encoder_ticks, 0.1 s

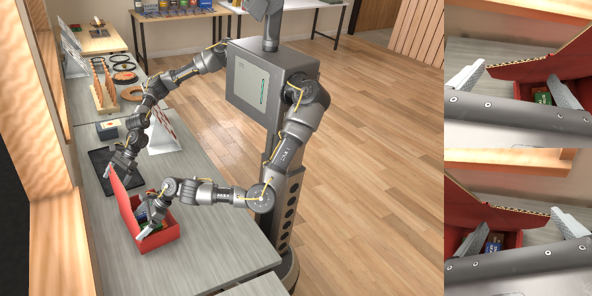R joints 56 35 -82 84 -24 -37 90, 677 -199 188, 67 19 -72, 26 -96 0, 110. L joints 40 17 -54 80 -23 -53 65, 677 88 189, 67 -18 -72, -26 -96 0, 110. Torso joints 928. Base. Camera 885 945 1125, -45 -68 -57, -84 54 3
2685,2441,1119,3002,1778,1621,3076,110,2508,2239,1434,2953,1783,1442,2788,110,928,0,0,2048

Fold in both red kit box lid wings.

2683,2428,1119,2996,1782,1614,3073,110,2510,2228,1425,2943,1797,1442,2782,110,928,0,0,2048
